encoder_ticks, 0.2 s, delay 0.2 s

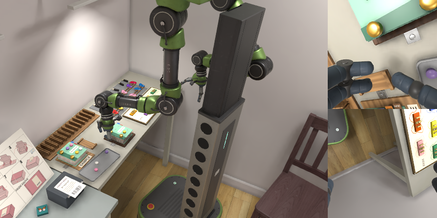R joints 0 -48 132 0 -100 0, 190 -221 189, 41 0 -91, 91 0 41, 126, tips 0 -75 146, 12 74 147, -12 74 147. L joints 18 -12 93 -13 -96 -36, 371 314 75, 34 -9 -94, -89 31 -35, 21, tips 0 19 130, 12 -18 131, -12 -19 130. Torso joints 834. Base. Camera -586 1140 1179, 47 -66 -59, -78 -62 8
2047,1503,3547,2047,913,2049,126,0,-75,146,12,74,147,-12,74,147,2254,1914,3101,1902,959,1640,21,0,19,130,12,-18,131,-12,-19,130,834,0,0,2048

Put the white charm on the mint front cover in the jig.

2047,1503,3547,2047,913,2049,126,0,-75,146,12,74,147,-12,74,147,2316,1905,3093,1783,1076,1397,21,0,19,130,12,-18,131,-12,-20,131,834,0,0,2048
